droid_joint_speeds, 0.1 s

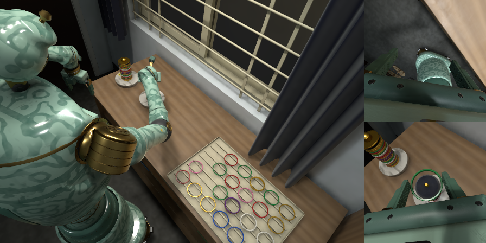R joints 52 3 -46 70 39 -64 -148, 659 17 172, 64 36 -68, 50 -87 0, 67. L joints 80 60 -91 115 102 -94 95, 423 279 165, 1 0 -100, 17 -98 0, 110. Torso joints 320. Base. Camera -132 -501 980, 58 23 -78, 42 -90 5

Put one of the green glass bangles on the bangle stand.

[-0.01, -0.03, -0.04, -0.16, -0.06, 0.18, -0.06, 0.42, 0.00, 0.00, 0.00, 0.00, 0.00, 0.00, 0.00, 0.00, 0.000, 0.000, 0.000, 0.00]
